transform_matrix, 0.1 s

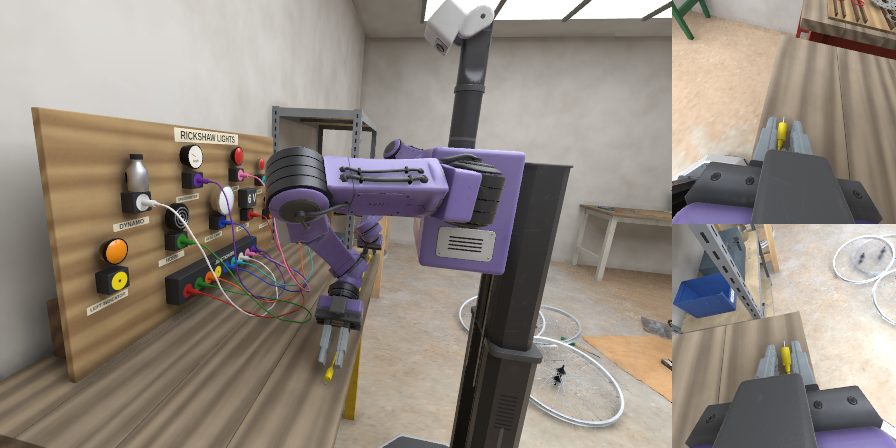R 269 -470 36, -1 -77 -64, -100 2 0, 22. L 283 276 35, 1 77 -64, 100 -1 0, 22. Base. Camera 192 827 435, 17 -96 -22, -98 -19 6
right matrix: -0.018 -1.000 -0.015 0.269 -0.637 0.023 -0.770 -0.470 0.770 -0.005 -0.638 0.036; gripper: 0.022
left matrix: 0.008 1.000 0.006 0.283 0.639 -0.010 0.769 0.276 0.769 -0.003 -0.639 0.035; gripper: 0.022
base: 0.000 0.000 0.000

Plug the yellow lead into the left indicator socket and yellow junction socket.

right matrix: -0.018 -1.000 -0.014 0.269 -0.642 0.023 -0.766 -0.470 0.766 -0.005 -0.642 0.020
left matrix: 0.008 1.000 0.007 0.284 0.642 -0.010 0.767 0.275 0.767 -0.001 -0.642 0.020
